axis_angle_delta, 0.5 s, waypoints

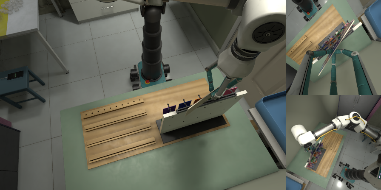R 619 106 373, 0 1 -100, 88 47 0, 0, tips 0 -7 199, 4 4 199, -5 4 198. Base. Camera 851 -149 889, -44 3 -90, 13 99 -4

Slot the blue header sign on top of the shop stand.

position: 0.4 0.3 -0.4; rotation: -0.16 -0.10 -0.98 19.2; gripper: 0.7; thumb: 0.0 1.4 -0.5; index: -1.4 -1.1 -0.7; middle: 1.4 -0.9 -0.6
base: 0.0 0.0 0.0
